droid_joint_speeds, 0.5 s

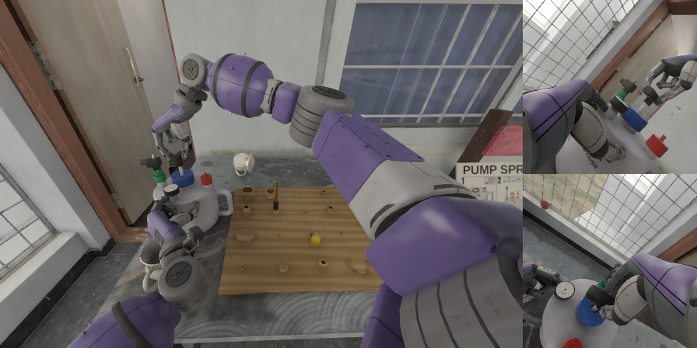R joints 140 44 -91 62 110 -72 -25, 661 -247 233, -4 -2 -100, 73 68 -4, 18, tips 14 29 124, 23 62 125, 7 61 125, -10 43 56. L joints 85 3 -80 91 -39 -66 160, 593 -201 132, 60 -79 -12, -79 -57 -21, 42, tips 15 -8 124, 15 -85 125, 6 -44 74, -10 -40 66. Torso joints 287. Base. Head -48 31. Camera 182 -67 442, 58 -64 -51, -74 -67 0

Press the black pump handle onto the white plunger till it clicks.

[0.00, 0.00, 0.00, 0.00, 0.00, 0.00, 0.00, 0.76, -0.008, -0.073, 0.029, 0.004, 0.035, 0.010, 0.002, 0.039, 0.016, 0.000, 0.000, 0.000, 0.00, 0.00, 0.00, 0.00, 0.00, 0.00, 0.00, 0.57, 0.000, 0.000, 0.000, 0.000, 0.000, 0.000, 0.000, 0.000, 0.000, 0.000, 0.000, 0.000, 0.000, 0.000, 0.000, 0.000, 0.00, 0.00]
